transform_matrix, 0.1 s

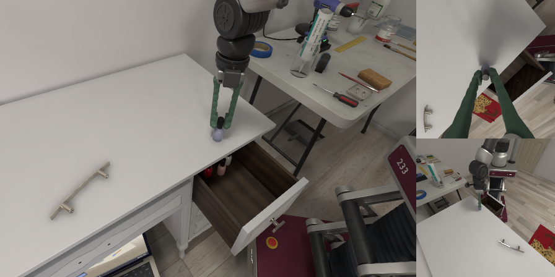R 543 -165 262, 0 1 -100, -99 -11 0, 15. Camera 562 279 671, 1 -68 -73, -99 -12 9
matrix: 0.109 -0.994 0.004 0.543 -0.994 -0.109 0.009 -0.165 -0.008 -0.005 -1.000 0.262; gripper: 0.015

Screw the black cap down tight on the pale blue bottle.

matrix: -0.338 -0.941 0.006 0.543 -0.941 0.338 0.006 -0.165 -0.007 -0.003 -1.000 0.256; gripper: 0.000
